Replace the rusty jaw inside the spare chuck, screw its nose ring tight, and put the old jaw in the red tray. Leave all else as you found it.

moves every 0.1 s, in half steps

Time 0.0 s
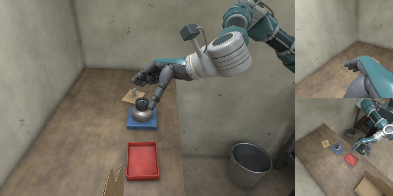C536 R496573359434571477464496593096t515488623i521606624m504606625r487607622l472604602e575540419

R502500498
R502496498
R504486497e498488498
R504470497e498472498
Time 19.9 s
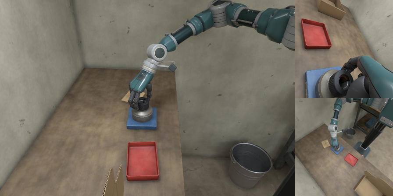C536 R493633426500600500427501432062t515508624i524585625m507585625r490540566l478539560e576551475

R505498495500552500500
R505498495500552500500
R503498495500552500500
R502500498500554500500
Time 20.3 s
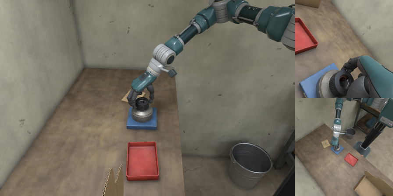C536 R493633425501600500407500463062t515508624i524585625m507585625r490540566l478539560e577548476

R502500498502558500500
R502498498502572500500
R500498498502584502500
R500498498502596502500
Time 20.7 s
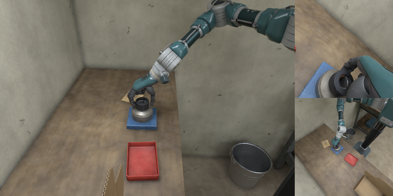C536 R493633425501600500401501512062t515508624i524585625m507585625r490540566l478539560e575552474

R500498498502606500500
R501498496502614500500
R503500495502616500500e422526438
R504500497502616500500
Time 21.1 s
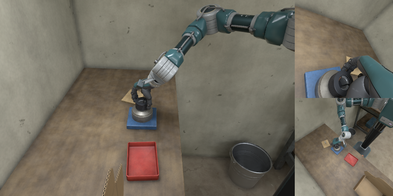C536 R493633425499600499438500579062t515508624i524585625m507585625r490540566l478539560e561557465

R504498497502616498500e433522434
R504500497502616498500
R502498498502616498500
R504500497502614498500e459528441
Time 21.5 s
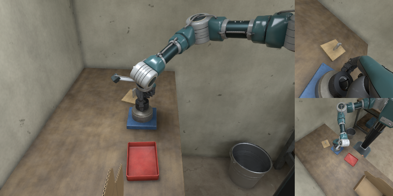C536 R493633425499600500516500599062t515508624i524585625m507585625r490540566l478539560e550563452

R504500497502612498500e462508444
R503498495500582498500e472492461
R502496498500538500500
hold
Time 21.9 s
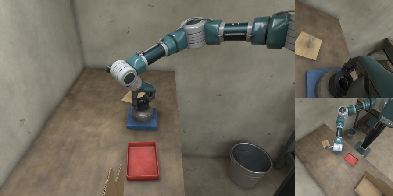C536 R493633425500600500567500574062t515508624i524585625m507585625r490540566l478539560e545563444

hold
Rt500501500i500499500m500499500
R502498498500498500500t500505500i500495500m500495500e495490497
Re493488495
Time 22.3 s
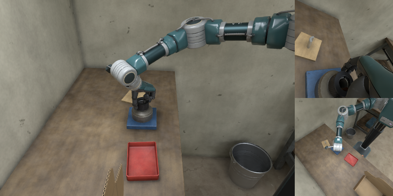C536 R493633425500600500567500574060t515509624i524584625m507584626r490540566l478539560e544563444

R502498498500498500500t500505500i500495500m500495500
R502498498500498500500t500499500i500495500m500499500
Rt501512499i500494500m500494499r500500499l501500499
R502498498500498500500t502525496i499489499m499488497r500500497l501500497
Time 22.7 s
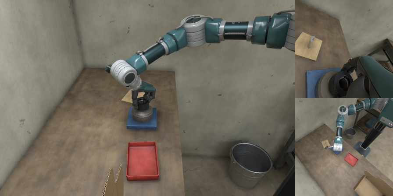C536 R493633425500600500566500575054t515511624i524580626m507581626r490540566l478539560e544562444

R502498498500490500500t503536491i499484497m499483495e498492500
R504498497500456500500t502534492r500500497e507480515
R504498499500418500500t502532493i499483497m500483496r500500497l500500498
R504498499500394500500t501529494i499485498m500484496l500500498
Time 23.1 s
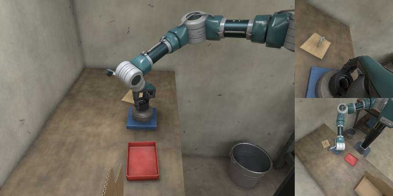C536 R493633425500600500541500591051t516513624i524579625m506580625r490540562l479540556e545558447

R504498499498386500500t500526495i499487498m500486497r500500497l501501498e537470554
R504500499498386500500t500522496i499489498m500489497r500500497l501501498
R504500499500386500500t499519497i499491499m500490498l500501498
R504500499500386500500t499517497i499492499m500491498r500501497l500500498
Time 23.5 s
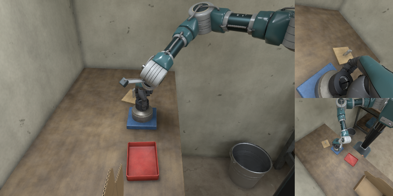C536 R493633425500600500461500592052t516513624i524579625m506579625r490540559l479541554e554553459

R504500499498386500500t498516498i499493499m500492499l500500498
R504500499498384500500l500501498e578482562
R504500499498386500500t498519497i499491499m500490498r499501499
R504500499498394500500t498521497i499490499m500489498
